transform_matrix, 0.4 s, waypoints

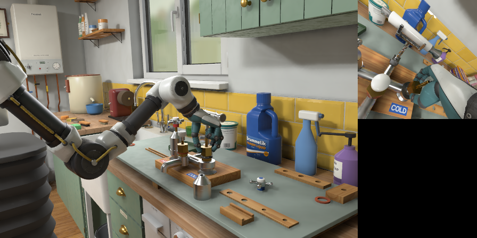R 578 -260 150, 0 0 -100, 97 -26 0, 28, tips 16 24 124, 24 68 125, 6 67 125, -10 41 57, -21 41 52. Base. Camera -68 -944 416, 61 77 -18, 78 -63 -4
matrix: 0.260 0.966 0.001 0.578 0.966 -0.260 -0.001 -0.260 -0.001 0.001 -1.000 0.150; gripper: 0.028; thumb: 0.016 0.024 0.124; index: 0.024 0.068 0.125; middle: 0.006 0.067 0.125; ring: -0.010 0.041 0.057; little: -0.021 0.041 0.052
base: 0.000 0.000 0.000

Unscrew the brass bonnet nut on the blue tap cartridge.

matrix: -0.538 0.843 0.003 0.579 0.843 0.538 0.006 -0.260 0.003 0.006 -1.000 0.150; gripper: 0.014; thumb: 0.017 0.048 0.117; index: 0.022 0.056 0.122; middle: 0.006 0.058 0.121; ring: -0.010 0.042 0.056; little: -0.021 0.041 0.051
